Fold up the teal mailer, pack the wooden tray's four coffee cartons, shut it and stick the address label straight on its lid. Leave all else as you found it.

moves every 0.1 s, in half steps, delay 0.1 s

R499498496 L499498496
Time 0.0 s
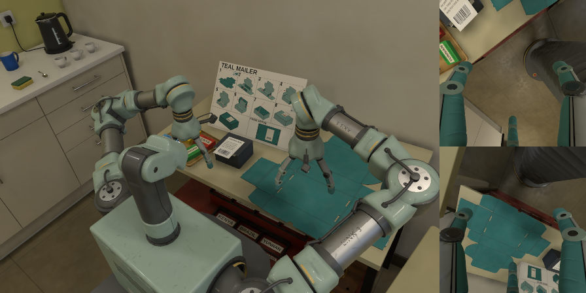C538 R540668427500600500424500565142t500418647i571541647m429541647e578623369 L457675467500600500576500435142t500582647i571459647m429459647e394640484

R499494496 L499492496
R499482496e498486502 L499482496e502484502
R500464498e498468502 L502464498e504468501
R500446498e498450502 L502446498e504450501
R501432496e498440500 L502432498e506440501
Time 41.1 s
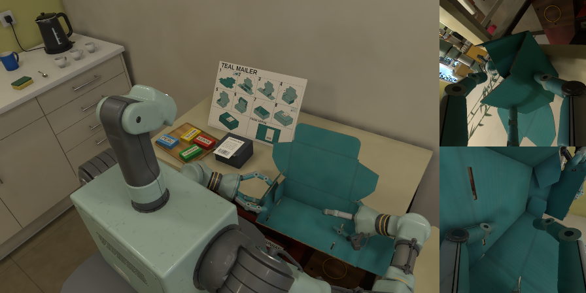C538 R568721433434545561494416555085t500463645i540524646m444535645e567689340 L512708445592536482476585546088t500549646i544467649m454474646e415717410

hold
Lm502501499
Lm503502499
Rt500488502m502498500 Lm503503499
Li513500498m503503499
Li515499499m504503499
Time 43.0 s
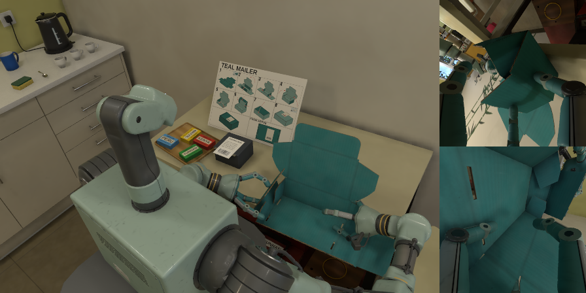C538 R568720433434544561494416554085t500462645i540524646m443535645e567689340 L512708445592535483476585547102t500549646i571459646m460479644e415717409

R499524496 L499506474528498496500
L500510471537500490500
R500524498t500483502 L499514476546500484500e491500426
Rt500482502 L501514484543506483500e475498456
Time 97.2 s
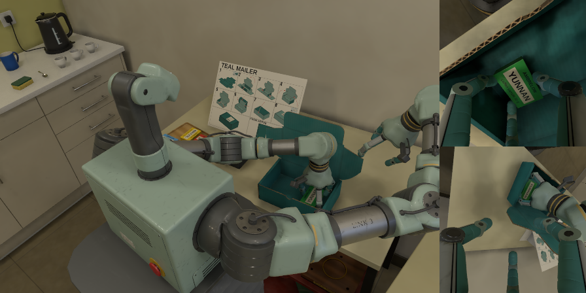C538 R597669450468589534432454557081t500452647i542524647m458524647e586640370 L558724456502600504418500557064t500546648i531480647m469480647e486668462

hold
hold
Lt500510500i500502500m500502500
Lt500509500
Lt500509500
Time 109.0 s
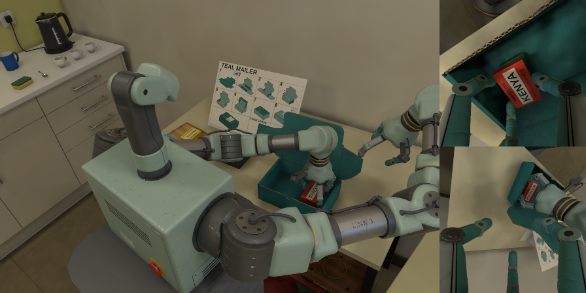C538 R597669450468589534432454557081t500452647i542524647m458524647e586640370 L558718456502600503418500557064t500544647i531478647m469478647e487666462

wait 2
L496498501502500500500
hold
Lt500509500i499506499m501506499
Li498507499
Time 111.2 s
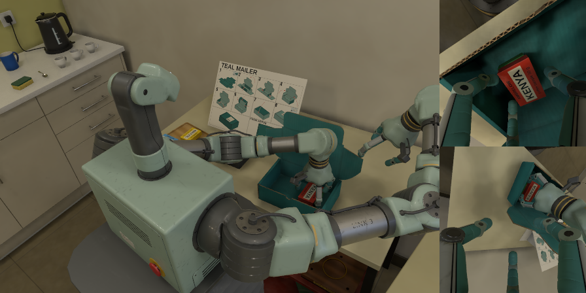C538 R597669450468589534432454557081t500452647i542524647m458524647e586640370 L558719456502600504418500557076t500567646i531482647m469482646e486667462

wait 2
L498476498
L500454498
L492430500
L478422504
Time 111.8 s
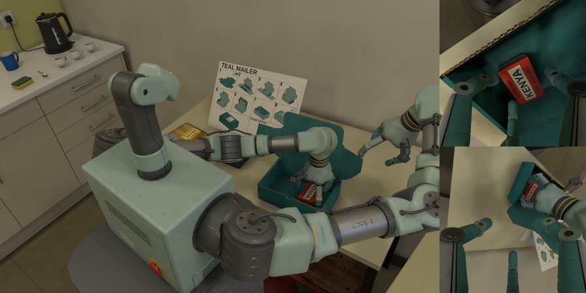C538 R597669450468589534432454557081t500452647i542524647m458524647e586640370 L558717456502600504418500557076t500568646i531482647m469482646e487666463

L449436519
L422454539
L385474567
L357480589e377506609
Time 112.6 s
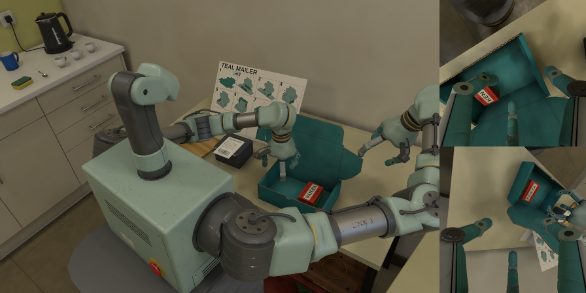C538 R596669450468589534432454557081t500452647i542524647m458524647e586640370 L528704475503600504418500557076t500568646i531482647m469482646e460663490

L336496614498502502500e336502546
L352496612e353502528
L371498616498502502500e374502514
L382498622498502502500e393502506
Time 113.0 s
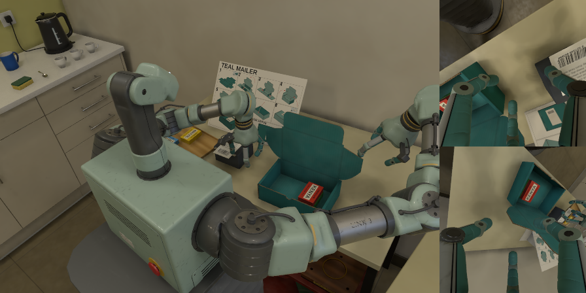C538 R596669450468589534432454557081t500452647i542524647m458524647e586640370 L500703494503600503418500558076t500568646i531482647m469482646e431663500

L390498631498502502500e412502500
L393498634498502502500e428500498
L392498639498502502500e444498497
L388498641498502502500e456498497
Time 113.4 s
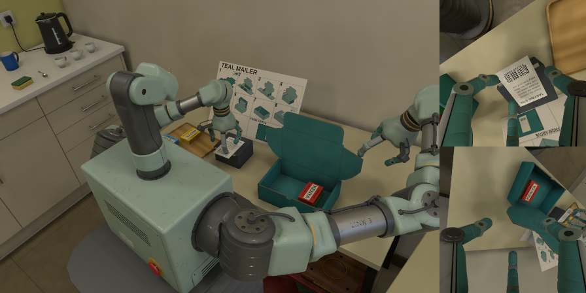C538 R596669450468589534432454557081t500452647i542524647m458524647e586640370 L482703515502600502419500559076t500568646i531482647m469482646e414663500

L376504650498502502500e469500496
L365514658498504502500e485502497
L369522647e504502499
L387524625
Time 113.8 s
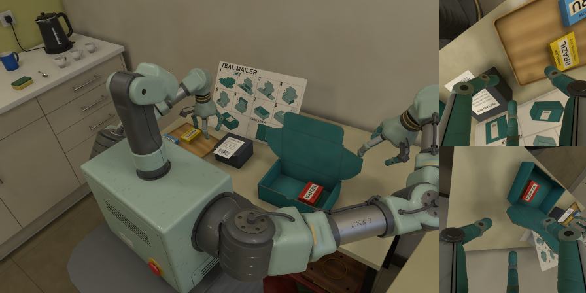C538 R596669450468589534432454557081t500452647i542524647m458524647e586640370 L459704544501600500420501560076t500568646i531482647m469482646e406663500

L421518584500502502500
L455510548
L482502520
hold
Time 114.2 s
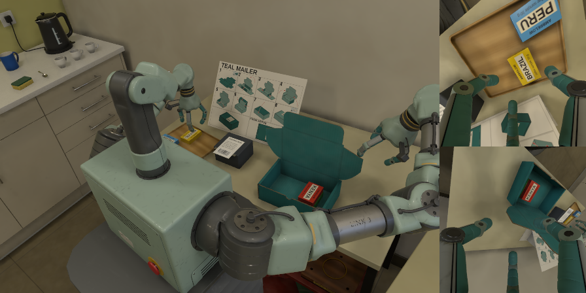C538 R596669450468589534432454557081t500452647i542524647m458524647e586640370 L447708558501600499420501561076t500568646i531482647m469482646e408662501

hold
hold
hold
hold
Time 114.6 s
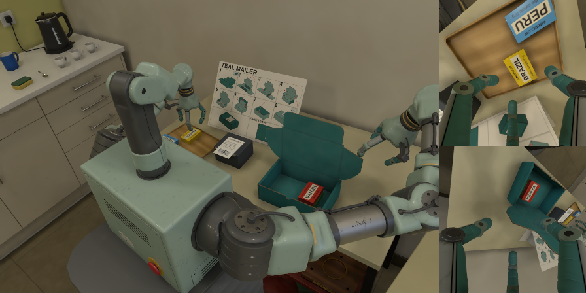C538 R596669450468589534432454557081t500452647i542524647m458524647e586640370 L446708559500600499421500561076t500568646i531482647m469482646e408661501

L501496496
L503496495
hold
hold
L501496496
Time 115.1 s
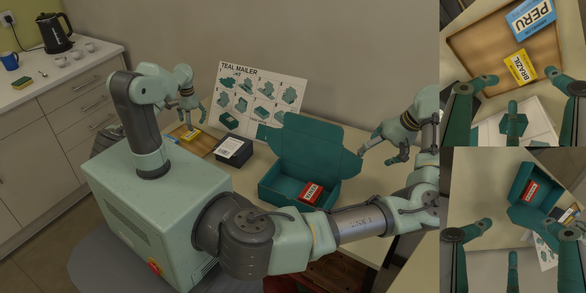C538 R596669450468589534432454557081t500452647i542524647m458524647e586640370 L447708559500600500421500561076t500568646i531482647m469482646e409662501

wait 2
L493530497
L489562498500502500500
L489582496
L495574495
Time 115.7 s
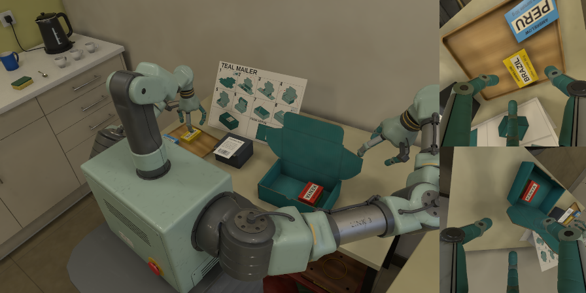C538 R596669450468589534432454557081t500452647i542524647m458524647e586640370 L446712559500600499421500561076t500568646i531482647m469482646e409663500

L502550491
L508528488
L510514488
L508508490
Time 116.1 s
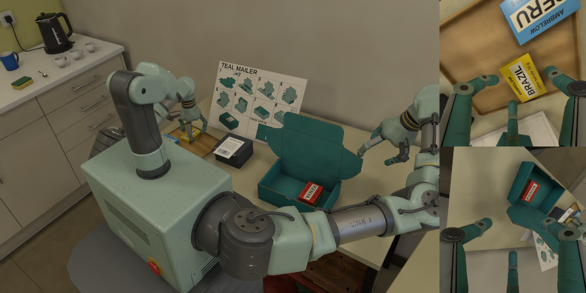C538 R596669450468589534432454557081t500452647i542524647m458524647e586640370 L446723559500600499421500561076t500568646i531482647m469482646e410668498

hold
L501500496
hold
hold
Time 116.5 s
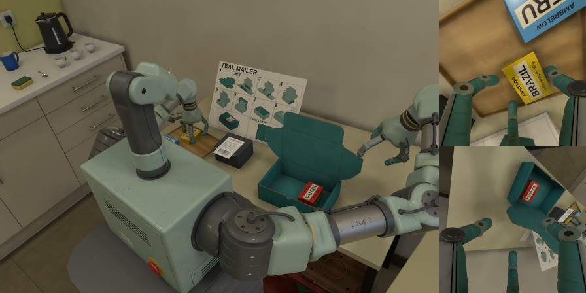C538 R596669450468589534432454557081t500452647i542524647m458524647e586640370 L447724558500600499421500562076t500568646i531482647m469482646e410669498

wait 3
L500496498t500490501i498502501m502501501
hold
Lt500490501i498502501m502501501
Lt500492500i497501501m502501501
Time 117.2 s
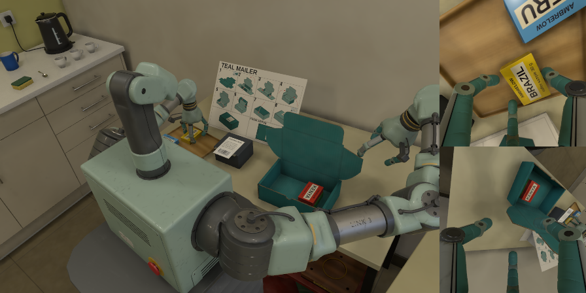C538 R596669450468589534432454557081t500452647i542524647m458524647e586640370 L447724558500600499421500561070t500560647i530483647m470483647e410668498

L499496496t500493500i497501501m502501501
Lt500495499m502501501
Lt500496499i498502501m502501501
Lt500495499m502502501
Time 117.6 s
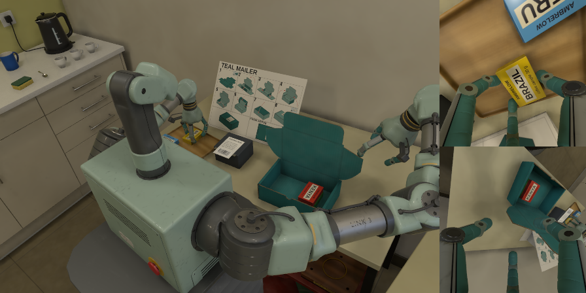C538 R596669450468589534432454557081t500452647i542524647m458524647e586640370 L447724558500600499421500561062t500553647i527484649m472484648e410668498

Lt500494499i498503501
Lt500493499m502503501
Li499504501
Lt500493500i499505501
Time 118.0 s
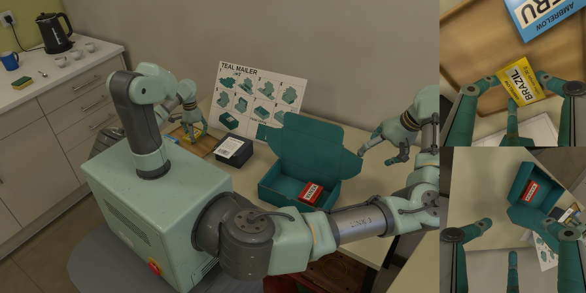C538 R596669450468589534432454557081t500452647i542524647m458524647e586640370 L447724558500600499421500561060t500551646i527484650m473484650e410668498

Lm501504501
hold
L499492496
L499478496
L501448494
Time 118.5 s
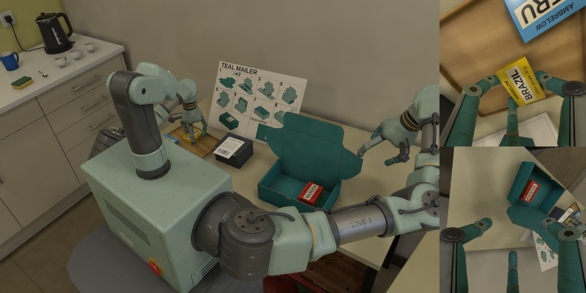C538 R596669450468589534432454557081t500452647i542524647m458524647e586640370 L447724558500600499421500561059t500551646i526484652m473484652e410668498

L502408491
L522384469502500500500
L556378433502498500500
L588402394
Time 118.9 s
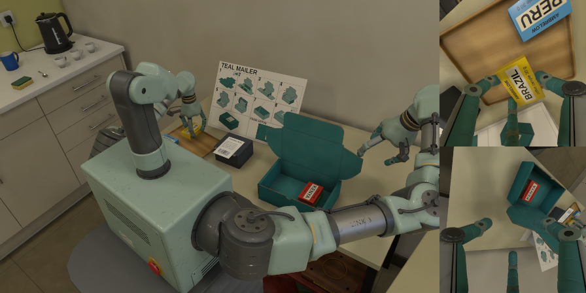C538 R596669450468589534432454557081t500452647i542524647m458524647e586640370 L449710556500600500421500561059t500550646i527484652m473484652e407663500

L607440368502498500500
L614474352502498498500e517500503
L617494343502496498500e533508501
L620500338e554510503
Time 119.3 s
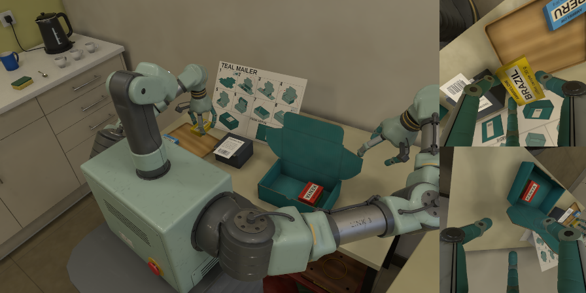C538 R596669450468589534432454557081t500452647i542524647m458524647e586640370 L465701535500600502420499560059t500550646i527484652m473484652e407661501

L620502338500496498500e572508503
L622502340500496498500e591506504
L625502344500496498500e608504500
L627502353502496498500e625504493
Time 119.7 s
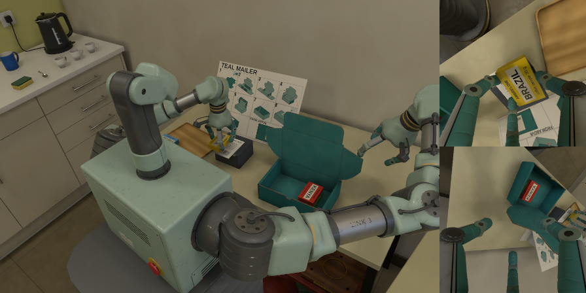C538 R596669450468589534432454557081t500452647i542524647m458524647e586640370 L483701512501600503419499559059t500550646i527484652m473484652e415662501

L630502367e638504484
L635502380e647506472
L641504391e655506458
L649506400e658508443
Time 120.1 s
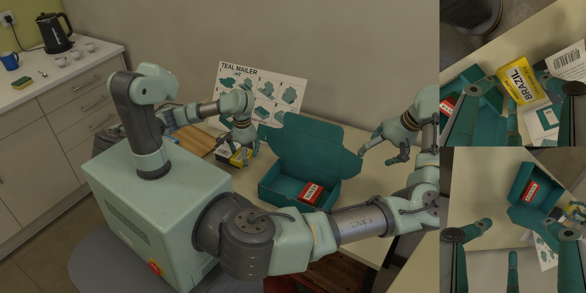C538 R596669450468589534432454557081t500452647i542524647m458524647e586640370 L507702488502600504418499557059t500550646i527484652m473484652e442662497

L650506406e656508427
L640508416500500498500e643510420
L622506428e620508420
L588504449e587508435
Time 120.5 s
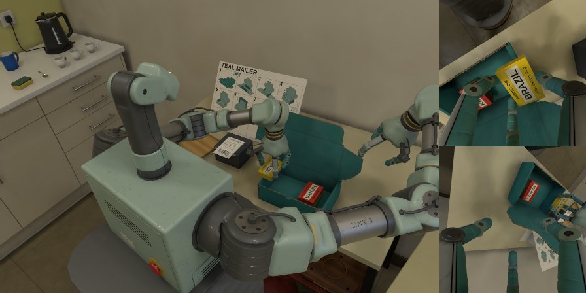C538 R597669450468589534432454557081t500452647i542524647m458524647e586640370 L529704474501600504418499557059t500550646i527484652m473484652e462663489

L547500472
hold
hold
hold
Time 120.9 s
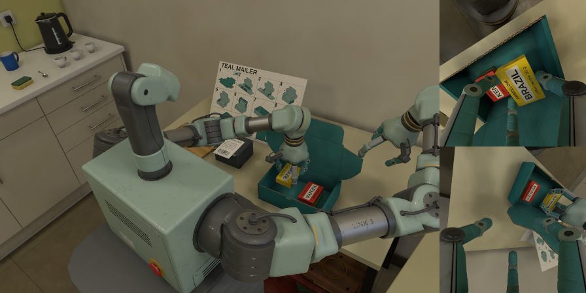C538 R597669450468589534432454557081t500452647i542524647m458524647e586640370 L540705467502600504418499557059t500550646i527484652m473484652e472663481

hold
hold
hold
hold
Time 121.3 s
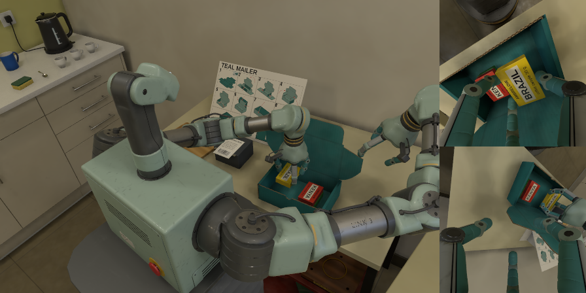C538 R596669450468589534432454557081t500452647i542524647m458524647e586640370 L540705467502600503418500557059t500550646i527484652m473484652e472663481

L494498501
hold
hold
hold
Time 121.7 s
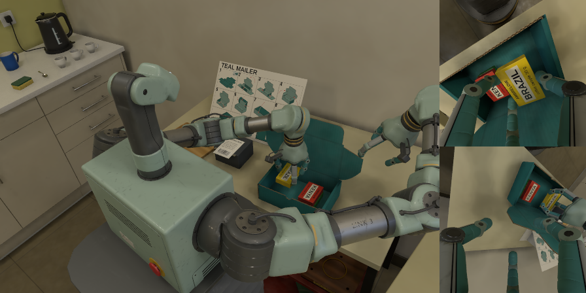C538 R597669450468589534432454557081t500452647i542524647m458524647e586640370 L540705467502600503418500557059t500550646i527484652m473484652e472663481

hold
L499540504
L500578508
L499600506
L498586502
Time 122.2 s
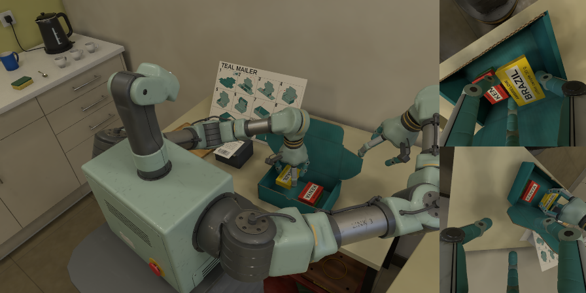C538 R597669450468589534432454557081t500452647i542524647m458524647e586640370 L540710468502600503418500557059t500550646i527484652m473484652e471667479

L498562500
L496546501
L496526499
hold
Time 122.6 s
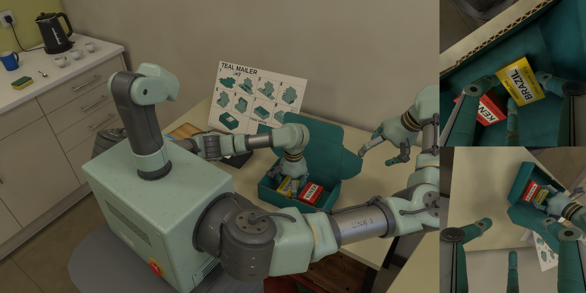C538 R597669450468589534432454557081t500452647i542524647m458524647e586640370 L540723468502600503418500557059t500550646i527484652m473484652e470676474

L498500498
hold
hold
Lt500509499i502499500m497499499
Li504498500
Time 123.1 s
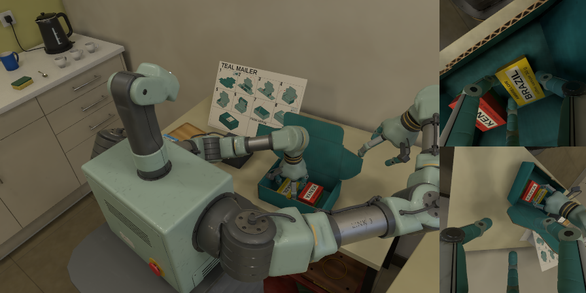C538 R597669450468589534432454557081t500452647i542524647m458524647e586640370 L540725469502600503418500557059t500551646i526484652m473484652e469677474

Lt500509499m497500499
Lt500506499i502499499m497499499
Lt500503500i503499499m498498499
Lt500501501m498498499
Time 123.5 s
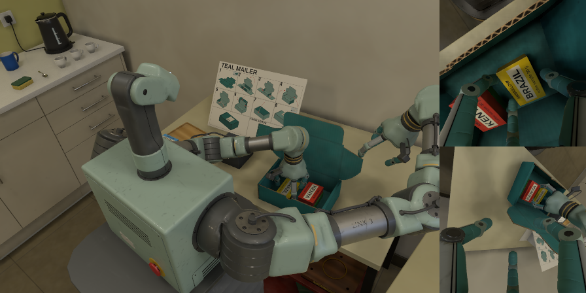C538 R597669450468589534432454557081t500452647i542524647m458524647e586640370 L540725468502600503418500557070t500561645i530482651m470483651e469677474

Li503499499m498498499
Lt500501501i502499499m498499499
Lt500502500i502499499m498499499
Lt500503500i502499499
Li502499499m500500499
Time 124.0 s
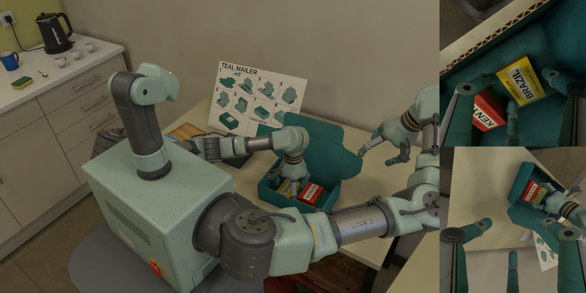C538 R597669450468589534432454557081t500452647i542524647m458524647e586640370 L540725468502600503418500557078t500564646i533481650m467481649e469677474

hold
Lt500502500i500500499
Lm501501499
L498486498i499501499
L499466496t500502500i498501499m501501499e511486502
L495430497m501500499e511468516
L488394500i498501499
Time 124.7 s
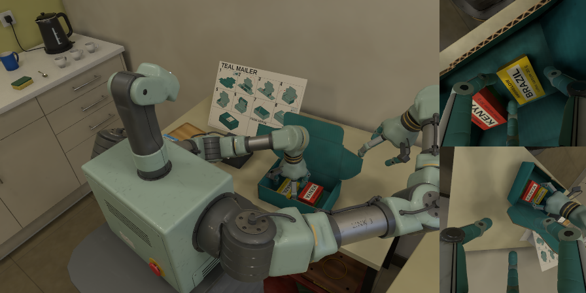C538 R597669450468589534432454557081t500452647i542524647m458524647e586640370 L540723468502600504418500557078t500567646i533481648m468482647e470676474

L466386511
L437412529
L402448551
L372472573e387486576
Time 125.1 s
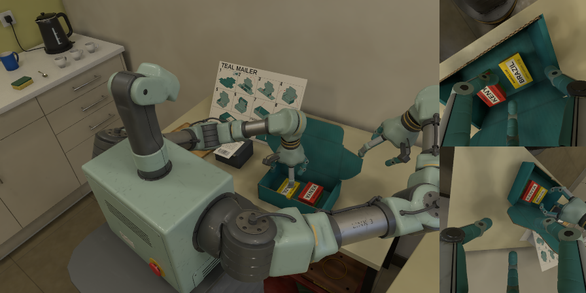C538 R597669450468589534432454557081t500452647i542524647m458524647e586640370 L537707470503600504418500557077t500568646i531482647m469482647e468666482

L351482588e362496571
L342486596e347500562
L344490597498494500500e347498548
L351494598498486500500e352498535
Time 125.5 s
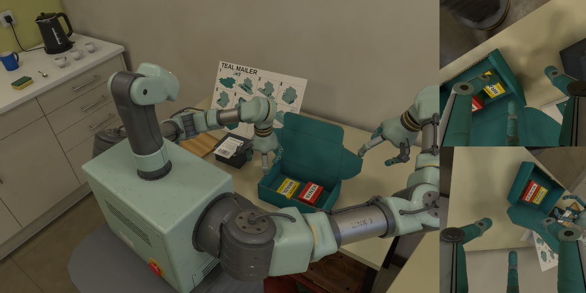C538 R596669450468589534432454557081t500452647i542524647m458524647e586640370 L515704483503600504418500557077t500568646i531482647m469482646e447664495

L359498599498470500500e360492525
L366498601498452502500e369488517
L368498603498436502500e377482509
L371496606498424500500e384478503
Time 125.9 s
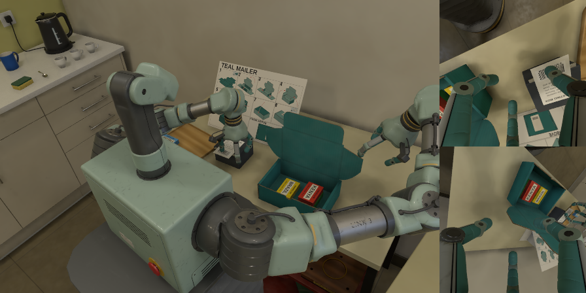C538 R596669450468589534432454557081t500452647i542524647m458524647e586640370 L491703500503600503411501546077t500568646i531482647m469482646e422663501

L369498607498418500500e389474498
L371498606498416500500e399474494
L367500607498418500500e408474490
L363500610498422500500e416474487
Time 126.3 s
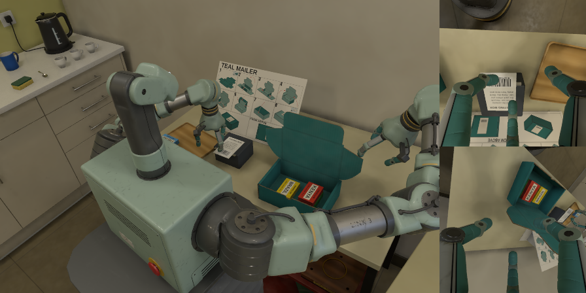C538 R596669450468589534432454557081t500452647i542524647m458524647e586640370 L470703518501600502400501503077t500568646i531482647m469482646e402659501

L354504614500424500500e423476485
L349508619500422500500e436478485
L349514617500424500500e452484487
L352516614498426500500
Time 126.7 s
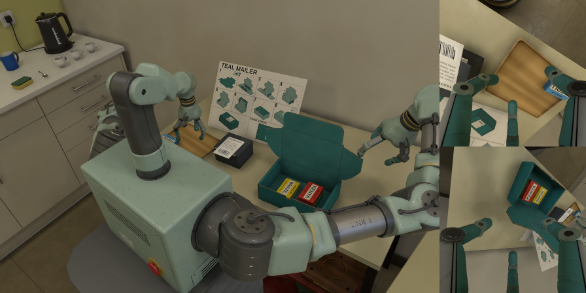C538 R596669450468589534432454557081t500452647i542524647m458524647e586640370 L447704537500600501409501459077t500568646i531482647m469482646e388654499

L370514600498434500500
L394512581500446500500
L426506556500462500500
L455502532502478502500
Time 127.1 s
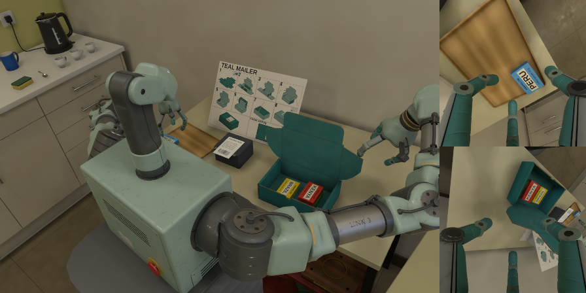C538 R596669450468589534432454557081t500452647i542524647m458524647e586640370 L425707555500600499432500427077t500568646i531482647m469482646e384652498

L479500515502488502500
hold
L498496498500498500500
hold
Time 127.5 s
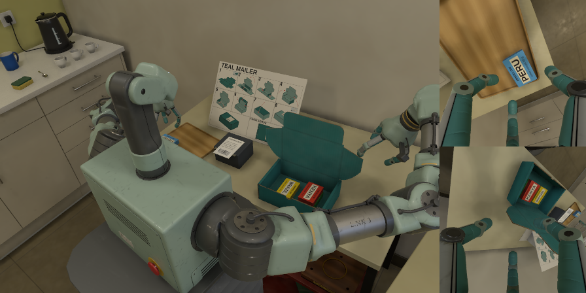C538 R596669450468589534432454557081t500452647i542524647m458524647e586640370 L419708560500600500440500420077t500568646i531482647m469482646e384652498

L501496496
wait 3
L501496496
L503496495
hold
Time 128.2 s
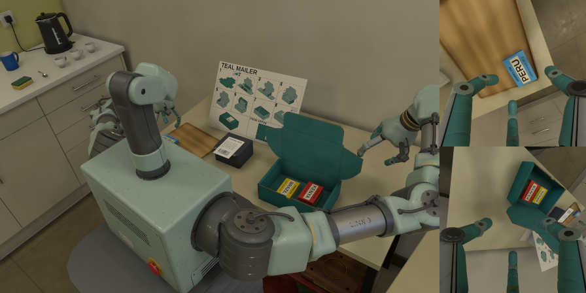C538 R596669450468589534432454557081t500452647i542524647m458524647e586640370 L419708560500600500440500420077t500568646i531482647m469482646e384652498

hold
hold
L501530496
L504562497502502500500
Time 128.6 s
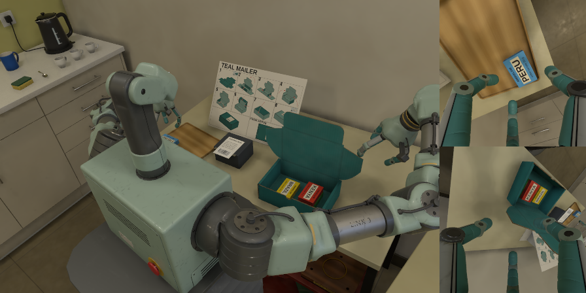C538 R596669450468589534432454557081t500452647i542524647m458524647e586640370 L419708560500600500440500420077t500568646i531482647m469482646e384652498

L504582497
L502572500
L505548503
L507528507
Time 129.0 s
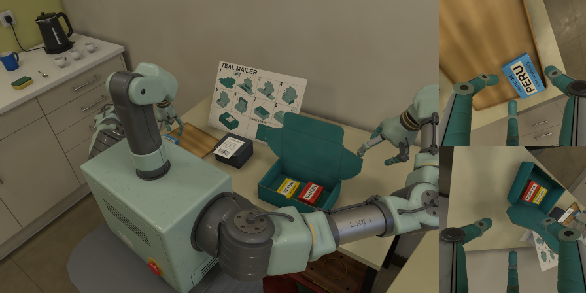C538 R596669450468589534432454557081t500452647i542524647m458524647e586640370 L420721560500600500439500420077t500568646i531482647m469482646e387657497

L507514507500500500500
L507508503
L502504500
hold
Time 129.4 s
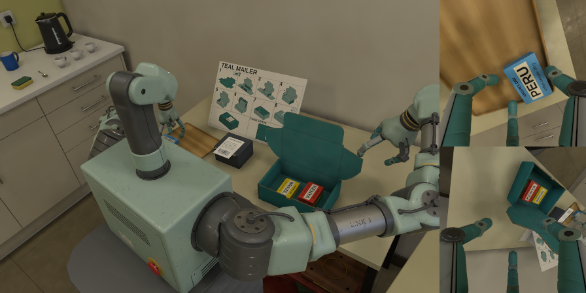C538 R596669450468589534432454557081t500452647i542524647m458524647e586640370 L421724562500600500439500420077t500568646i531482647m469482646e390659498

hold
hold
Lt500490501i496502500m502502501
Li498501501
Lt500490501i498501501
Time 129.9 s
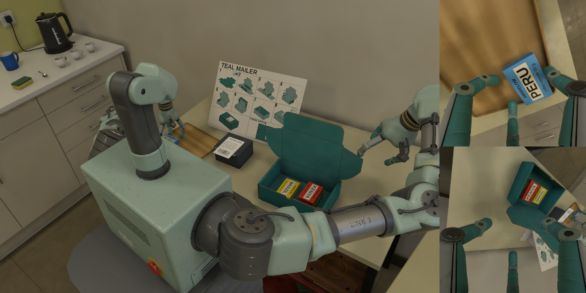C538 R596669450468589534432454557081t500452647i542524647m458524647e586640370 L421724562500600500439500420070t500561647i529483647m470483647e390659498

Lt500492500i498501501m503501501
Lt500493500m503501501
Lt500495499i498501501
Lt500495499i498502501m502501501
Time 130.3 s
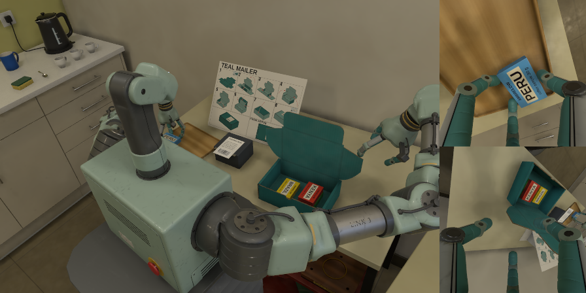C538 R596669450468589534432454557081t500452647i542524647m458524647e586640370 L421724562500600500439500420062t500553647i528483648m473484648e390659498

Lt500495499m502502501
Lt500493499
Lt500493499i498503501
Lt500493500i499504501m502503501
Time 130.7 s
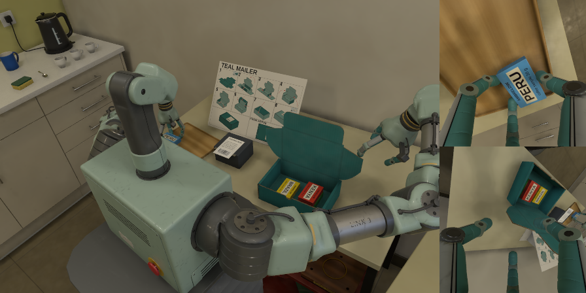C538 R596669450468589534432454557081t500452647i542524647m458524647e586640370 L421724562500600500439500420060t500551646i528483649m474484650e390659498

Lt500493500m501504501
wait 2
L500484498
L499466496
L503428493
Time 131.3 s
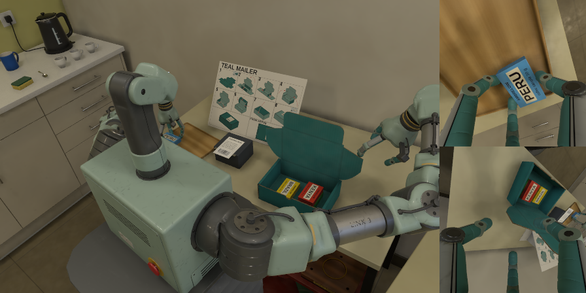C538 R596669450468589534432454557081t500452647i542524647m458524647e586640370 L421724562500600500439500420060t500550646i528483651m474484651e390659498

L513394483500504500500
L553378450502526500500
L599386414502552500500
L630422385502570502500
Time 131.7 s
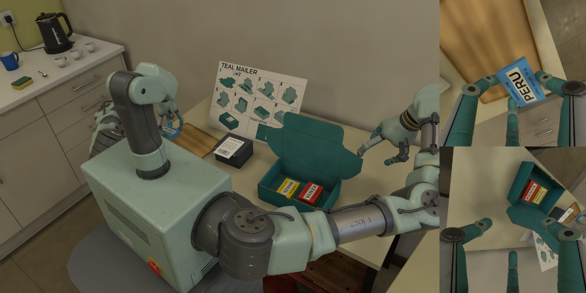C538 R596669450468589534432454557081t500452647i542524647m458524647e586640370 L423710560500600500437500422060t500550646i528483651m474484651e386653498

L638458378502578502500
L638486378500580502500e544528507
L634498378500584500500
L629500382500584500500
